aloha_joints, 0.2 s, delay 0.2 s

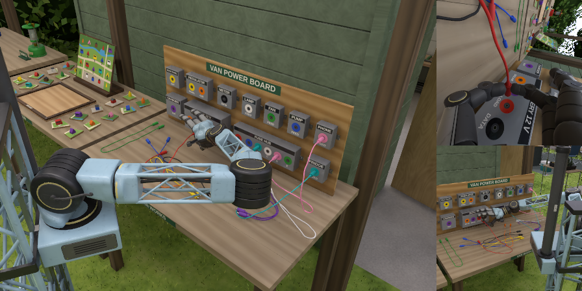R joints 24 89 74 108 -40 16 -68, 574 522 108, -15 90 -41, -21 37 90, 7, tips 0 -18 157, 30 90 178, 0 12 161, -30 90 178. Torso joints 533. Base. Camera 178 -888 985, 29 79 -54, 94 -34 1
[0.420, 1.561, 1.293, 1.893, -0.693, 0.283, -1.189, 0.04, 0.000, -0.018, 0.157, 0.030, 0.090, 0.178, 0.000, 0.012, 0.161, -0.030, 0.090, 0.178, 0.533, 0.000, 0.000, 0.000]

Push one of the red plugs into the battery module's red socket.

[0.403, 1.578, 1.302, 1.849, -0.691, 0.304, -1.200, 0.00, 0.000, -0.008, 0.152, 0.030, 0.093, 0.177, 0.000, -0.007, 0.149, -0.030, 0.093, 0.177, 0.533, 0.000, 0.000, 0.000]
